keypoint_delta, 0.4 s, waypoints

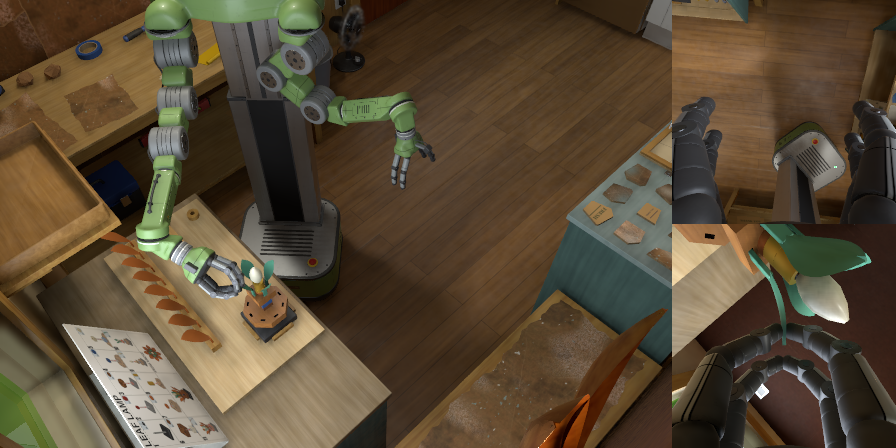R -333 1272 767, 83 37 -42, 56 -66 51, 0, tips 18 -7 146, 18 7 146, -18 3 146, -18 -7 146. L 163 1422 1280, 18 98 -10, -70 5 -71, 126, tips 18 74 147, 18 -74 147, -18 -74 147, -18 74 147. Base. Camera 1540, -5 80 60, 100 6 0

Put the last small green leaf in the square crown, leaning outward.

R500504500497503497502498501t500497500i500502500m500504501r500496501 L500500500 B500500500
